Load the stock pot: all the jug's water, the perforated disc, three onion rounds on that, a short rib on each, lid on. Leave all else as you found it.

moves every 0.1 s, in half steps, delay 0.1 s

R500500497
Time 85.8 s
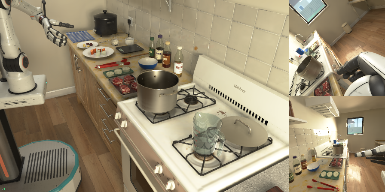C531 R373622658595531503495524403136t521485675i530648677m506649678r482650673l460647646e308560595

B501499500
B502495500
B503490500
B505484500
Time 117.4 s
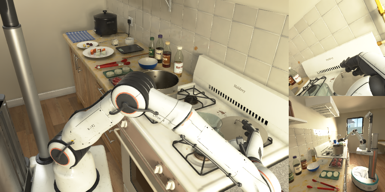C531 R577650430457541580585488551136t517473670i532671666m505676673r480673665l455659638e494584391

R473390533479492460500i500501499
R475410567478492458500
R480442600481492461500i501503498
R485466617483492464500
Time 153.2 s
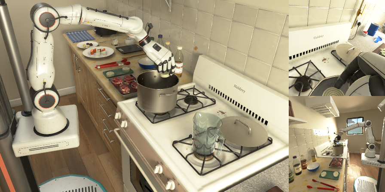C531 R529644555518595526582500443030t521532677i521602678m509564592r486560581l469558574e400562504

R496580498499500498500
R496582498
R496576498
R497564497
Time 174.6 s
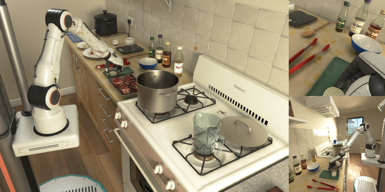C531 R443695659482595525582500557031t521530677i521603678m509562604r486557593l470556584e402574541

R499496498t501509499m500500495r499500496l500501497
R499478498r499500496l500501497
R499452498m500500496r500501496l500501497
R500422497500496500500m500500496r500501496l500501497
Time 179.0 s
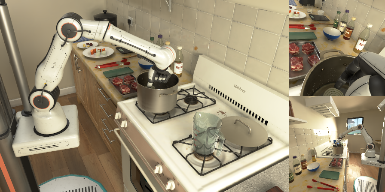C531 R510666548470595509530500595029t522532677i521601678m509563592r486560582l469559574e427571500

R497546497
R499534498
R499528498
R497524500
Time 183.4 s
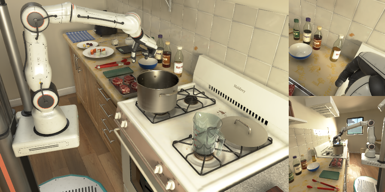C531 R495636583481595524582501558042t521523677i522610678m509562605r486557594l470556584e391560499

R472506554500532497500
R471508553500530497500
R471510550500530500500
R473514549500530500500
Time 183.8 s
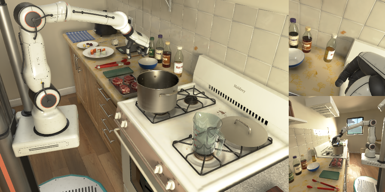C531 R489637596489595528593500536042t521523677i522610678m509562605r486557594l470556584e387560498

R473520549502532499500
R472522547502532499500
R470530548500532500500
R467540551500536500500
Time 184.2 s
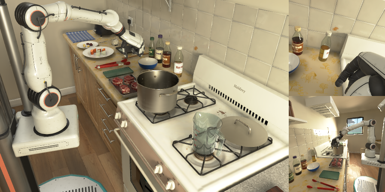C531 R483641608496595531599500513042t521523677i522610678m509562605r486557594l470556584e389560501

R462548555500540500500
R458560559500544500500
R456572560500548500500
R462574555500546500500
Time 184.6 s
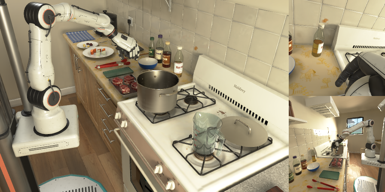C531 R476652620505595530599500483042t521523677i522610678m509562605r486557594l470556584e394562513

R471568540500540500500
R481560524500534500500
R489550512500526500500
R495538504500518500500
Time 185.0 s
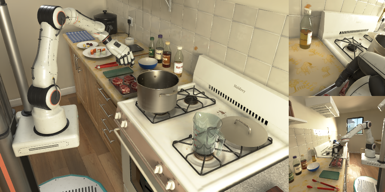C531 R470667630515595527588500453042t521523677i522610678m509562605r486557594l470556584e398569533

R499524498501512502500
R499510498
hold
hold
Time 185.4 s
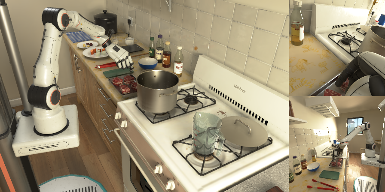C531 R469674631517595526583500444042t521523677i522610678m509562605r486557594l470556584e399572538

hold
hold
R499498496
hold
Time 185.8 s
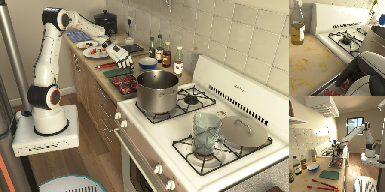C531 R469674631517595526583500445042t521523677i522610678m509562605r486557594l470556584e399572538

hold
R511512491500498500500
R520528483
R523540481500496500500
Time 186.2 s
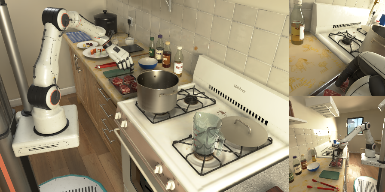C531 R470676630517595526584500445042t521523677i522610678m509562605r486557594l470556584e399572538

R520540483
R514538488
R506538492
R502536496
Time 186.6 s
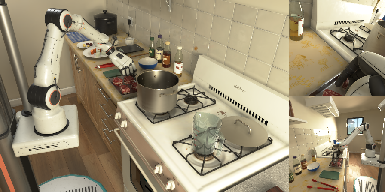C531 R474685627516595526585500447042t521523677i522610678m509562605r486557594l470556584e402573539

R500534497
R500532497
R500526497500498500500
R497514497
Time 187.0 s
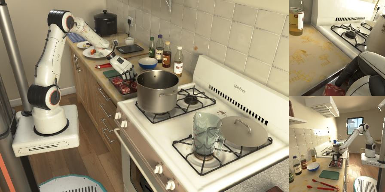C531 R475693627516595526585500447042t521523677i522610678m509562605r486557594l470556584e403576543

R497502497
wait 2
Rt500504500i500497500
Rt500510500i500491500
Rt500513500i500488500
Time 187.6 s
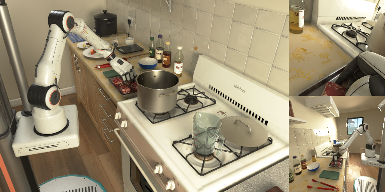C531 R474694627516595526585500447041t521524677i522609678m509562605r486557594l470556584e403576543

Rt500513500i500488500
Rt500512500i500487500
Rt500502499i500497499
Rt501508498i501491498m500500499r500500498l500500499
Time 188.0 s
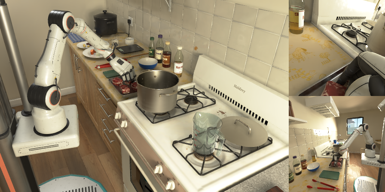C531 R474694627516595526585500447023t521536678i521598679m509562605r486557594l470556584e403576543

Rt501513497i501487497m500499495r500500496l500500496
Rt501516497i501485497r500500496l501500496
Rm500500495r500500496l501501496
R499494498m500500495r500500496l501501496
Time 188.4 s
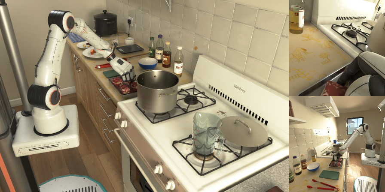C531 R475694627516595526585500447017t522539677i521593678m509562601r486557590l470556581e403576543

R499478498r500500496
R500456497m500500496r500501496l500501497
R500432497500496500500m500500496r500501496l500501497
R501412494500488500500m500500496r499501496l500501497
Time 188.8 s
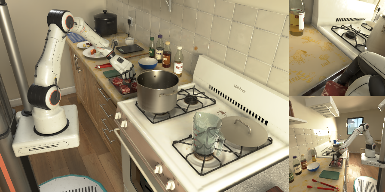C531 R475690627516595526585500447016t521540677i521593678m510562596r486557586l470557577e402575541

R505396488500476500500m500500496r499501496l500501497
R514388476500464500500m500501497
R525388461500456500500m500501497r500502498l500501498
R530394449500454500500m499502498
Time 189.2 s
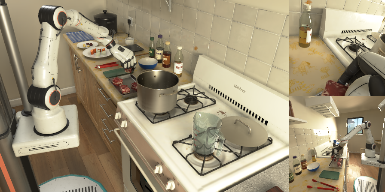C531 R476668625511595528593500463015t521541677i521593678m510562591r486558581l469559573e399567527

R533404443503456500500r500502499
R533414443503458500500r499502499
R530428446500460500500
R526446447500464500500
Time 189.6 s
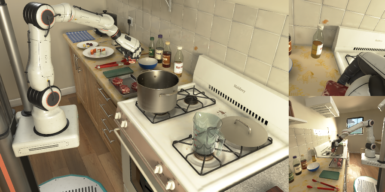C531 R483648613501595531600500496016t521541677i521593678m509564589r486560580l469559572e392561507

R525458448500468500500
R525466448500468500500
R525472448502468499500
R523478447502470499500
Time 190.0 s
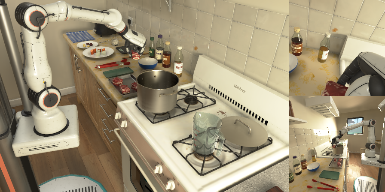C531 R488638602493595530597500522016t521541677i521593678m509564589r485561579l469559572e388560499

R523482447500470500500
R522488445500468500500
R524494444500468500500
R525494440500466500500
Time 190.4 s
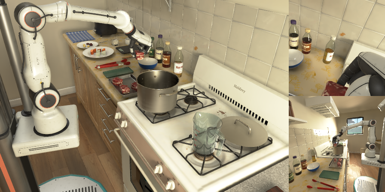C531 R493634590487595527590500544016t521541676i521593678m509564589r485561579l469559572e388560498

R527496433500464500500
R528500427501460502500
R531502422501456502500
R535504414500454500500
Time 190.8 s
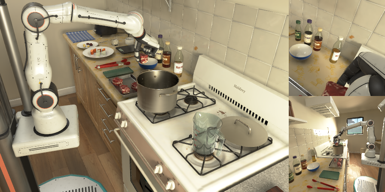C531 R499634576480595523574499567016t521541676i521593678m509564589r485561579l469559572e394561499

R533504415500454500500
R531504422498456501500
R526504434498464501500
R519504448500472503500
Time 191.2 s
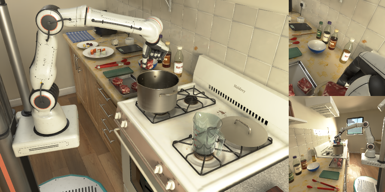C531 R506635558475595516548498588016t521541676i521593678m509564589r485561579l469559572e409563500

R512502461497478503500
R508502472497484503500
R501500486
hold
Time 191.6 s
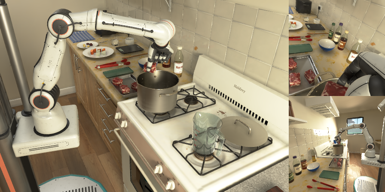C531 R509635549472595511533499594016t521541676i521593678m509564589r485561579l469559572e419567499

hold
hold
hold
hold
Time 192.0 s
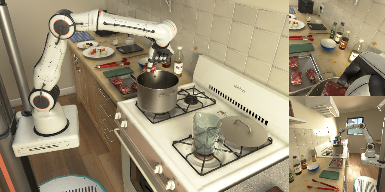C531 R509636548471595510531499595016t521541676i521593678m509564589r485561579l469559572e420567499

hold
R496498498500498500500
hold
R497498500
hold
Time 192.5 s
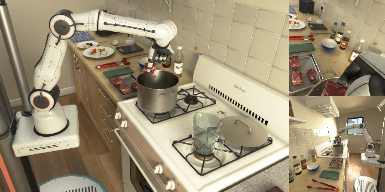C531 R509636548471595510531500595016t521541676i521593678m509564589r485561579l469559572e420567499

hold
R497516497
R497536497
R499556498
R499568498
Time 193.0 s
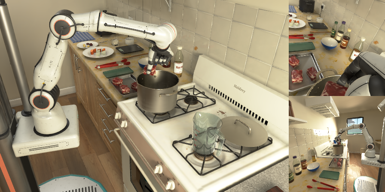C531 R509640548471595510531500595016t521541676i521593678m509564589r485561579l469559572e420567499

R497578500
R497580500
R499578498499502498500
R499572498
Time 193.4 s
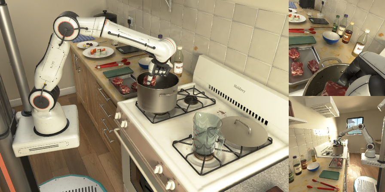C531 R509655548470595510530500595016t521541676i521593678m509564589r485561579l469559572e424569499

R499560498
R499548498
R499536498
R496528498
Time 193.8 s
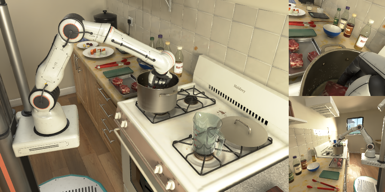C531 R510671548470595509531501595016t521541676i521593678m509564589r485561579l469559572e428571500

R499514498
R499502498
hold
hold
hold
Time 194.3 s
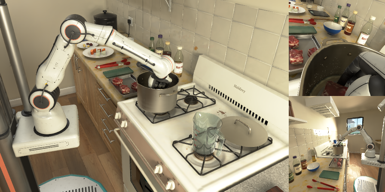C531 R509676548471595509531500595016t521541676i521593678m509564589r485561579l469559572e429572500

hold
R499502498
R499506498
R499508498
R499508498
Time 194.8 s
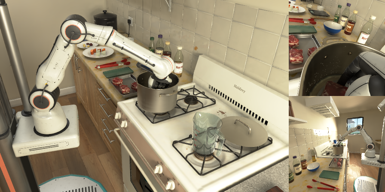C531 R509677548471595509531500595016t521541676i521593678m509564589r485561579l469559572e430572500

R497510500502498499500
R499498498500500500500
hold
R497496500500500500500
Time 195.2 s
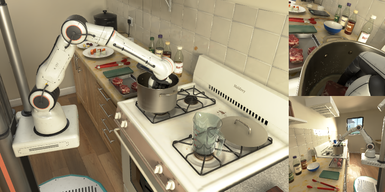C531 R510677548471595509531500595016t521541676i521592678m509564589r485561579l469559572e430573500

R497498500
hold
hold
hold
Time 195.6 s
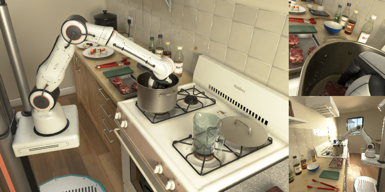C531 R510677548471595509531500595016t521541676i521592678m509564589r485561579l469559572e430573500

Rt500506498i501493498m500499502r500500501l501499501
Rt500495500i500505500m500498507r500500505l502497504
Rt500483500i500516500m500498513r500497511l502496508
Rt500482500i500517500m500499508r500497511l500500508
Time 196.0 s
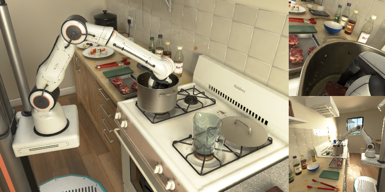C531 R510677548471595509531500595021t521537677i521597678m509562594r486560583l470557575e430573500

Rt500485500i500514500m500500504r500498508l500499507
Rt500494500i500506500m500500505r500499504l500500505
Ri500501500l501499503
hold
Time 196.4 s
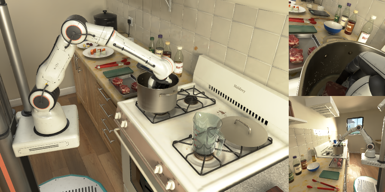C531 R510677548471595509531500595045t521520677i521613678m509561603r486557593l469556584e430573500

hold
hold
R497486500
R497466500
